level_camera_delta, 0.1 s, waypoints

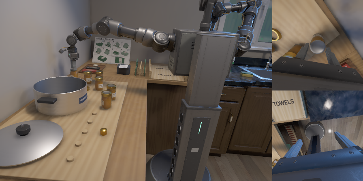R 571 174 1479, 0 100 0, 100 0 4, 110. L -457 391 1358, 0 100 0, -51 0 86, 58. Base. Camera 508, 2 37 93, 100 -7 0

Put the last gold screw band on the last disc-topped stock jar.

R500500500 L500496500500500500500 B501500500
